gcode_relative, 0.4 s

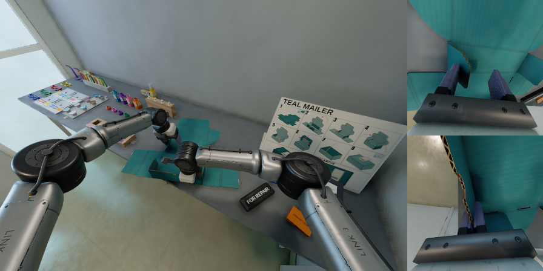R 497 53 804, 0 0 -100, 99 -14 0, 2. L 694 156 822, 5 -26 -97, -13 -96 25, 60. Head 0 47. Camera 240 0 1350, 68 0 -73, 0 -100 0

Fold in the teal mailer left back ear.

T1 G91 G1 X0.1 Y-0.4 Z-0.2 A0.0 B0.0 C0.0 S0.3
T2 G91 G1 X-2.5 Y-20.3 Z-30.9 A2.2 B-0.1 C-0.1 S60.2
